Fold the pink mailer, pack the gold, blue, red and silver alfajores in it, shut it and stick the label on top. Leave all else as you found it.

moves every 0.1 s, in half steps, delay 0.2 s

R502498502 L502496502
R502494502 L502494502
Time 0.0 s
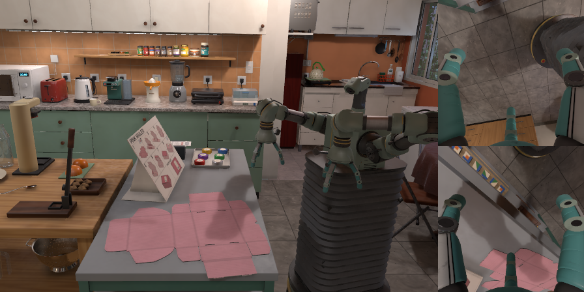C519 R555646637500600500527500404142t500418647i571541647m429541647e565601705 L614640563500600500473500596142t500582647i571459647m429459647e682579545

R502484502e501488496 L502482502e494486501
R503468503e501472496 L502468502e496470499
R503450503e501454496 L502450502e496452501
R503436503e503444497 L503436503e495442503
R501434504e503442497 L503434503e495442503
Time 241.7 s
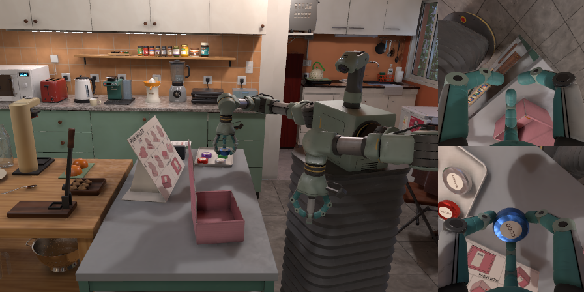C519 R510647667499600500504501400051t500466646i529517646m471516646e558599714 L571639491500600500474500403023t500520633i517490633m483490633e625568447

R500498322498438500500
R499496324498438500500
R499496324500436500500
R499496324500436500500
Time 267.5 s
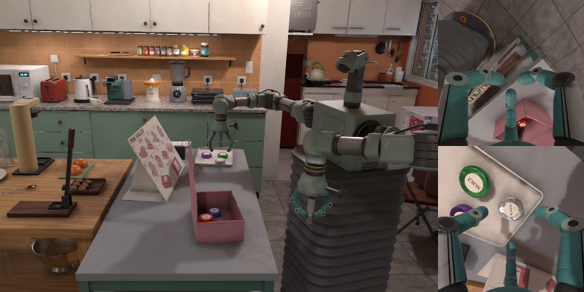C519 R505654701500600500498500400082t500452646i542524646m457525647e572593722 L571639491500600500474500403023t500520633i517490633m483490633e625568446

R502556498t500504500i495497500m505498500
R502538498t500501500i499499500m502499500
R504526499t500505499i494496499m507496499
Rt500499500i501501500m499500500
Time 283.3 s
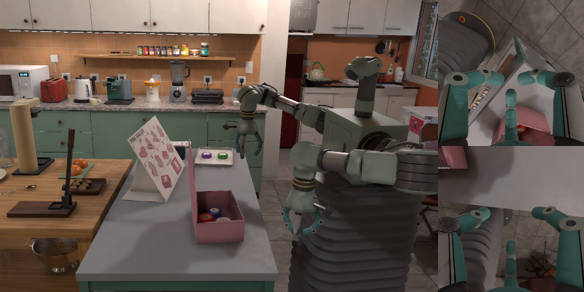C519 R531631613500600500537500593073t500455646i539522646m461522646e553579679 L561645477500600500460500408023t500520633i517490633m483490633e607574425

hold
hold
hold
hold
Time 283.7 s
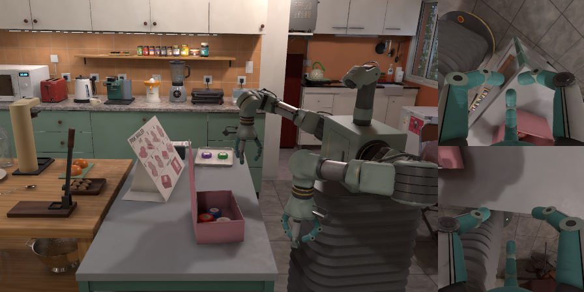C519 R531635613500600500537500593073t500455646i539522646m461522646e553584679 L561650477500600500460500408023t500520633i517490633m483490633e607579426

hold
R468480485t500506500i494497500m506497500 L460472514500536500500t500507500i506497500m494497500
R433460469t500512500i490494500m510494500 L416446529500574500500
R403444454i490494500m510494500 L379424541500604500500
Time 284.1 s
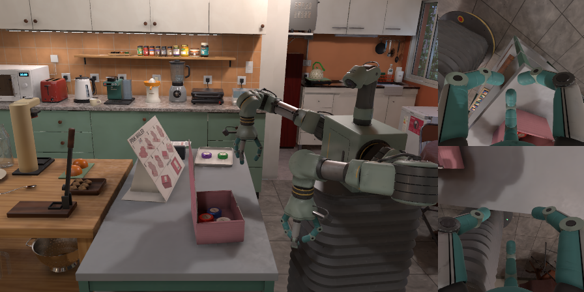C519 R531635612500600500537500593073t500455646i539522646m462522646e553584679 L561650477500600500460500408024t500520633i517490633m483490633e607579425

R392442450t500511500i490494500m510494500 L369420545500612500500
R395442448t500502500i496498499m504498499 L369418545500614500500m499499500
R396440449t500511497i485492495m515492495 L371416546500614500500
R398438449t500504500i496498500m504498500 L374416544500614502500
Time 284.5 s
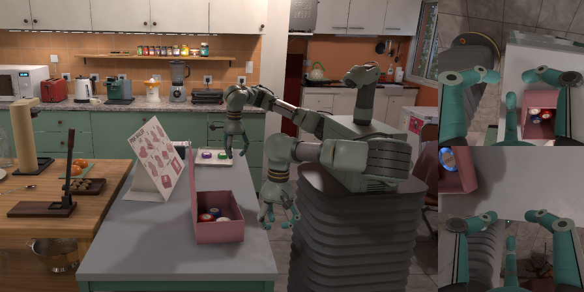C519 R516627605501600500537500593047t500469646i528516646m473516647e547579670 L541639483500600500417500444037t500527633i523487633m478487633e594570434

R398438449t500503501 L374418544502614502500
R398442449t500503499i496498499m504497499 L374420544502614502500
R400448452498500502500t500500501i501501501m498501501 L374422542502612502500
R403464454490500500500 L375438538507602506500
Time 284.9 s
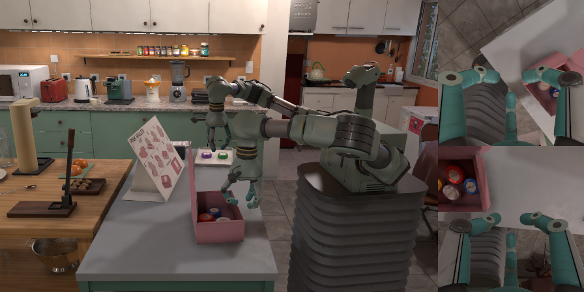C519 R498617596501600500537500593035t500474646i522513646m478513646e541571654 L519625490500600500400500506037t500527633i523487633m477487633e580561449

R409482458482500498500 L379456531513590507500
R420494464478500497500i502501501 L393476524519570508500
R431500469480500496500 L406490517521556507500
R440500473482500496500 L418498511521544507500
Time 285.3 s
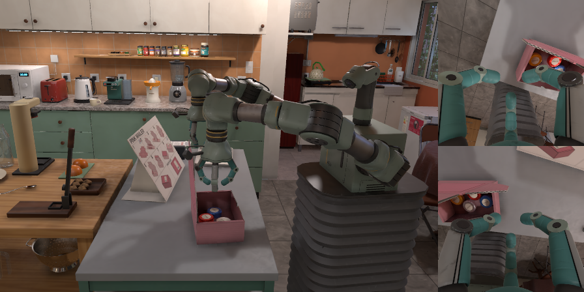C519 R481612588502600494537505593036t500474647i522513646m477513646e536567636 L498616497500600505419497559037t500527633i523487633m477487633e566559466

R460500479486500499500 L441500508517532506500
hold
hold
hold
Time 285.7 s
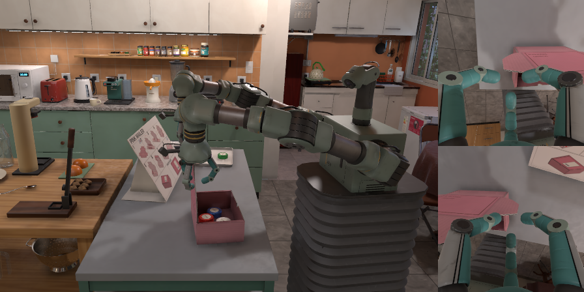C519 R471612583505599484537513592037t500474647i523513646m477513646e532571621 L484615499500599517436487576037t500527633i523487633m477487633e556566480

hold
hold
R504500499
hold
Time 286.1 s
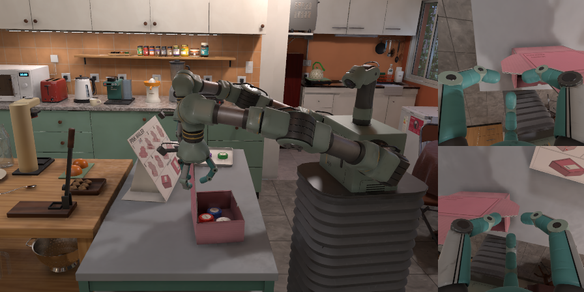C519 R471612583504598483537514592037t500474647i523513646m477513646e532571620 L484615499499598517437486577037t500527633i523487633m477487633e555567481

L506502499
hold
hold
hold
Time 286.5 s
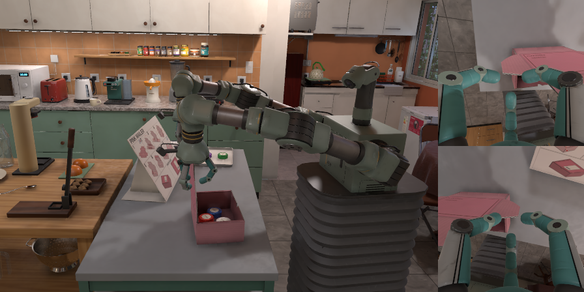C519 R471612583504598483537514592037t500474647i523513646m477513646e532571620 L484615499499599517437486577037t500527633i523487633m477487633e555567481

L506500501
hold
hold
R511536494t500505500i496498500m504498500 L508534510500502500500t500494500i495503500m505503500
R516568485 L508566518500506500500
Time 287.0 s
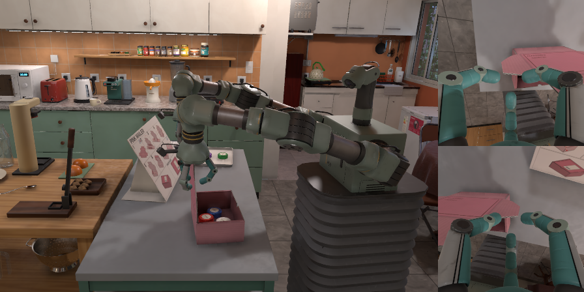C519 R471612583504598483537514592037t500474647i523513646m477513646e532571620 L484616499499598517437486577037t500527633i523487633m477487633e555567481

R518588483500498498500t500505500i496497500m504498500 L509586523
R514576485t500505500i496497500m504498500 L506576520t500497500i495503500m505503500
R510550490t500505500i496497500m504498500 L507550514t500497500i495503500m505503500
R510526494t500505500i496498500m504498500 L507526508t500497500i495503500
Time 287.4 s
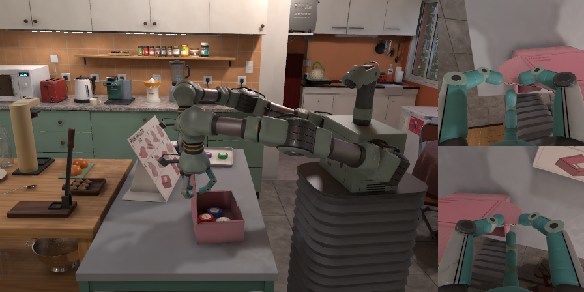C519 R472622581505599484536514592028t500479647i519511647m481511646e531576624 L484626501500599517439486578026t500521633i518489633m482489633e554571478

Rt500505500i496498500m504497500 Lt500496500i495503500m505503500
Rt500505500i496498500m504497500 L508500502t500496500i495503500m505503500
R506498501t500505500i496498500m504497500 Lt500495500i495503500m505503500
R506498501t500505500i495497500m504498500 L506498501t500495499i495503499m505503499
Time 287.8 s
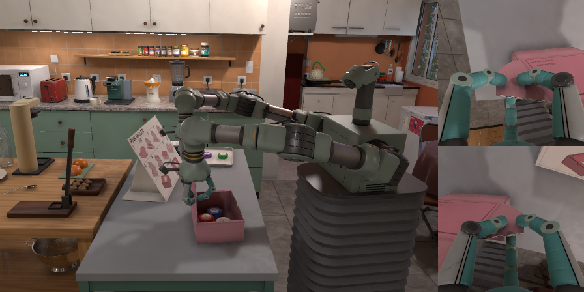C519 R473627580505599483536514592017t500485647i515508647m485509647e530579627 L485631503500599517439486578015t500517633i513493633m487493633e554574475

Rt500505500i495497500m505498500 L506498501t500495499i495503499m503502499
R508498502500504500500t500506500i495497500m505498500 L508498502500496500500t500495499i499500499m500500499
R514498503500516502500t500506500i495497500m502499500 L514496501500482500500t500495500
R520498502500534502500i495497499m500500499 L520496502500462500500t500495500
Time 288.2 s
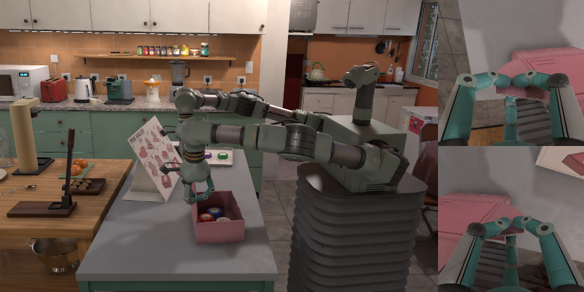C519 R473627580505598483536514592006t500491647i509505647m489506647e530580627 L485631503500598517439486578005t500512633i508496633m491495633e554574475

R528498502502554500500t500507496i493496495m509495495 L527496506500442502500t500498498i495502497m505503497
R535498499502570500500t500516489i480489485m522487485 L534496512500428502500t500493494i486508490m515508489e526480465
R546498496499582504500t500525481i470483472m532481473e505522552 L543498518499418504500t500488488i479511481m521513480
R557498490498588508500t500526480i468482470m533479471 L550498523501412506500t500486487i478510479m522513478
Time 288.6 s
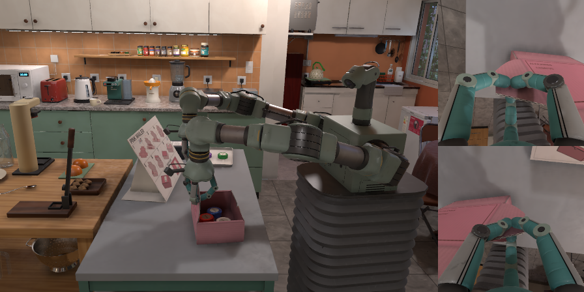C519 R476628580501599483554513583002t500494647i507504647m490507647e531580632 L487631503496599516423486563003t500508632i508496632m490494633e557572471

R561500485496592509500m531478471 L551500529500408508500t500485487i477511479m522514478
R558502478496594509500m529477472 L545502536502406509500m521516479
R551502470494596507500t500524482 L538504541502404509500
R546502465492596507500 L533504546505404507500
